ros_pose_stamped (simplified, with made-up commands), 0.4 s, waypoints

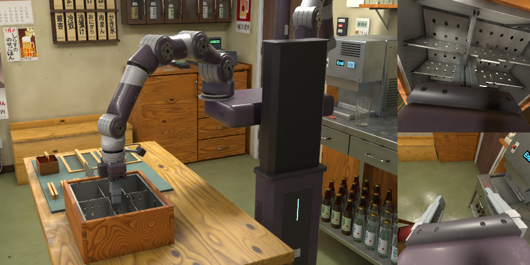R 370 -445 1181, 84 -22 -50, -11 -96 24, 94. L -153 627 904, 0 1 -100, -100 0 0, 6. Base. Camera -1387 914 1464, 88 -40 -28, -41 -91 0
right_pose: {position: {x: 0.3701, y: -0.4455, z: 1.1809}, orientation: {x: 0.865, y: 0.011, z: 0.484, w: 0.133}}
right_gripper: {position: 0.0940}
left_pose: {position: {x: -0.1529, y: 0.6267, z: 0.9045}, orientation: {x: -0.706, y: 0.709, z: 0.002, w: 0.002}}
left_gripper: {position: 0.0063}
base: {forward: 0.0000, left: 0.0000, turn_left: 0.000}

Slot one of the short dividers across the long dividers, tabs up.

right_pose: {position: {x: 0.3702, y: -0.4461, z: 1.1806}, orientation: {x: 0.865, y: 0.011, z: 0.484, w: 0.133}}
left_pose: {position: {x: -0.1523, y: 0.6264, z: 0.9000}, orientation: {x: -0.706, y: 0.709, z: 0.003, w: 0.002}}
left_gripper: {position: 0.0004}
base: {forward: 0.0002, left: 0.0000, turn_left: 0.000}
